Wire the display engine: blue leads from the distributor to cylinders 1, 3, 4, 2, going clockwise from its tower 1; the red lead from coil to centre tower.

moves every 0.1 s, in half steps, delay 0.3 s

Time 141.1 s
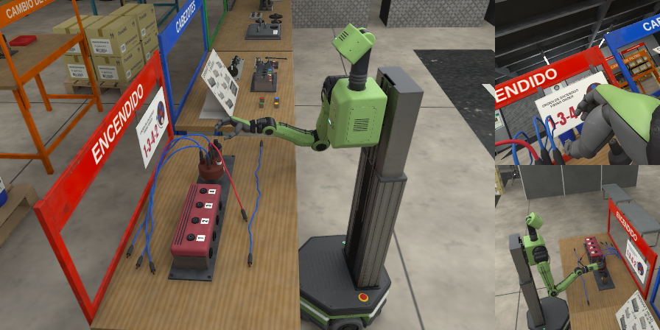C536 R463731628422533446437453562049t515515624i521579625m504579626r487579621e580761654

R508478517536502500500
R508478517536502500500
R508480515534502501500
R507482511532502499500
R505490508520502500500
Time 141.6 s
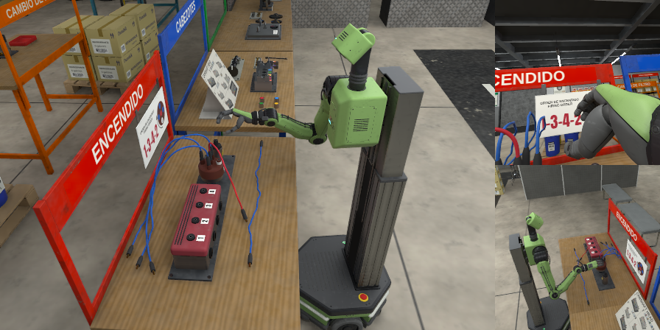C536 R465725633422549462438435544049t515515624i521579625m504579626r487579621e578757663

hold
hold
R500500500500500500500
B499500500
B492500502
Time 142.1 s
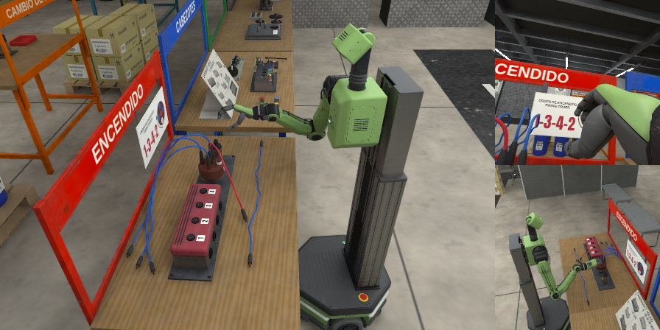C536 R467723635421554471438429534049t515515624i521579625m504579626r487579621e577755666

B480500505
B465500506
B453500504
B445500507
R504498500 B440501509
B440501510
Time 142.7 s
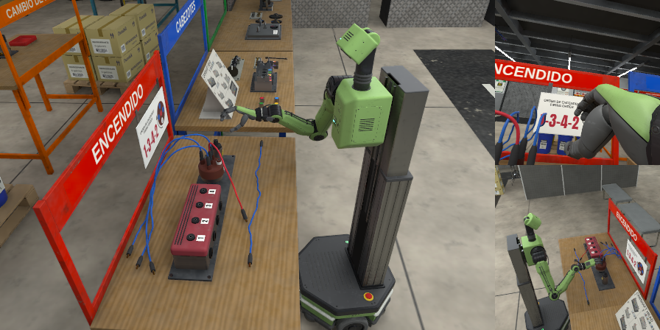C536 R478723631423554468437429532049t515515624i521579625m504579626r487579621e587755666

B443501512
B451501512
B461501510
B474501507
B489501504
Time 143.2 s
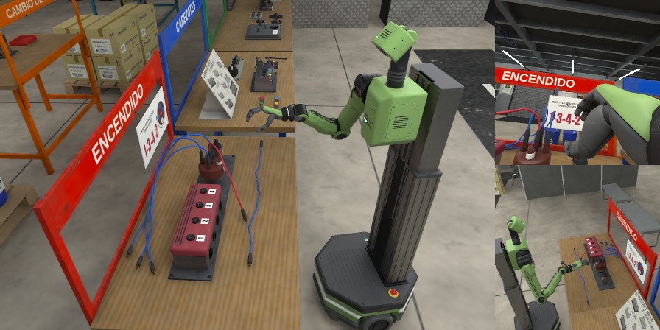C536 R507723628424554464436429529049t515515624i521579625m504579626r487579621e614755667

B499501510
B501501525
B500501542
R502498496 B500501555
B500501564
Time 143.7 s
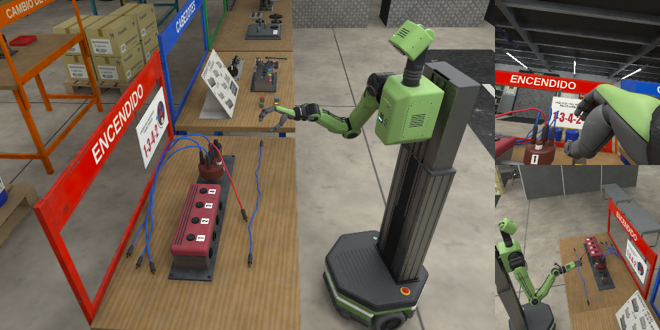C536 R512723623426554461435429526049t515515624i521579625m504579626r487579621e618755667

B500501569
R498502498 B500501568
B500501563
B500501553
R502498502 B500501540
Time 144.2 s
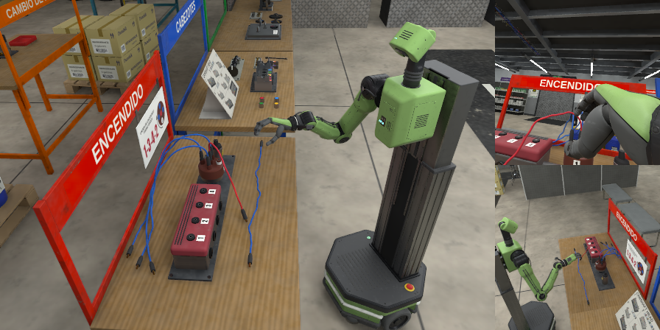C536 R509723588436554445430429511049t515515624i521579625m504579626r487579621e602756654

B500501523
R500500504
R500500504
hold
hold
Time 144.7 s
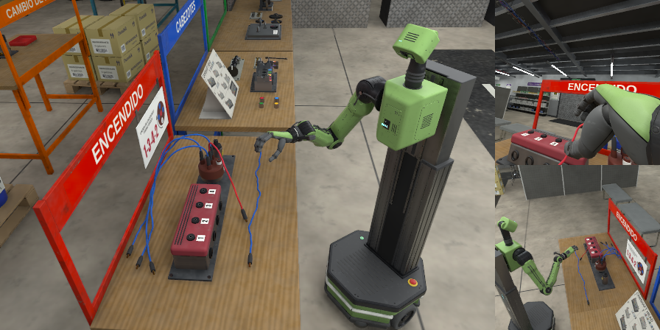C536 R510723568444554437430429501049t515515624i521579625m504579626r487579621e594755646

hold
R497516490513500507500 B500500500
R494532482527500513500
R492540477534500515500
R492540477534500515500
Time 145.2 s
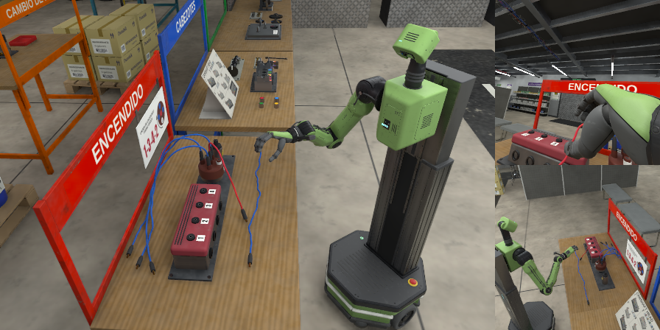C536 R510724569443555440431428499049t515515624i521579625m504579626r487579621e595756646

R494538477532500515500
R494540477532498515500
R492542479533498513500
R492542481533498513500
R492542481533498513500
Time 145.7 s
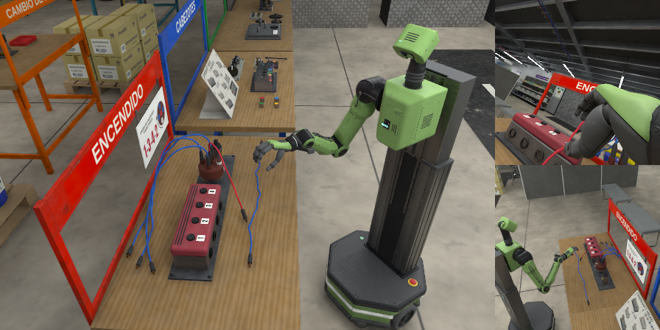C536 R507735563435563457442423476049t515515624i521579625m504579626r487579621e601761632

R492542481533498513500
R492540479533496511500
R494540479533496511500
R496540476533496513500
R496538476533494513500
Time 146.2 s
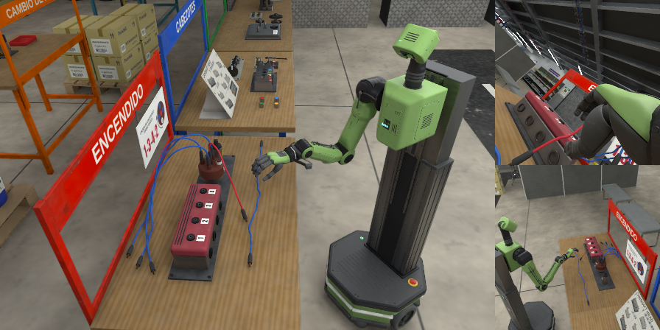C536 R505746559429565474450427453049t515515624i521579625m504579626r487579621e604763622

R495538474533494513500
R497538474533494513500
R497538472533492511500
R497536470531492511500
R497536468531492513500
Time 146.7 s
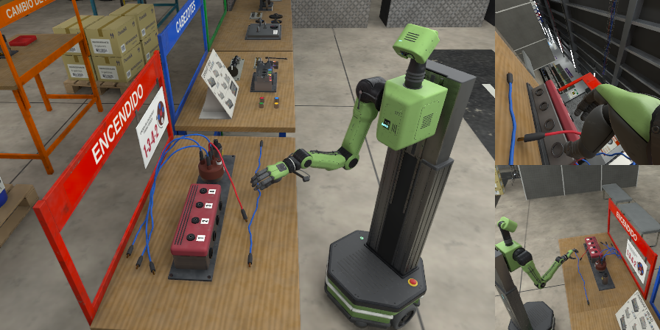C536 R503756553422562491461440430049t515515624i521579625m504579626r487579621e607764613

R497536468531490513500
R493536469531490513500
R489538469531490513500
R479536474525492512500
R474532482517494508500
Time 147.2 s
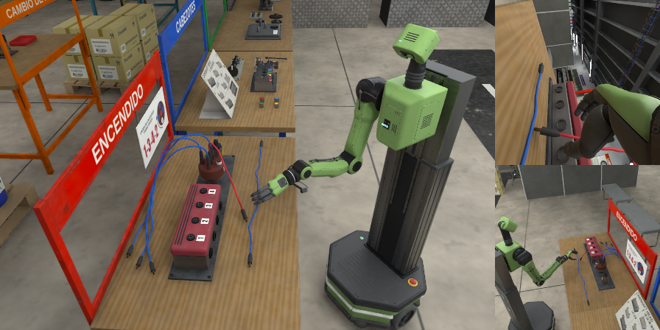C536 R501767545415552502474462411049t515515624i521579625m504579626r487579621e608763604

R483518492511498505500
hold
R500500498500500500500
hold
R500500500
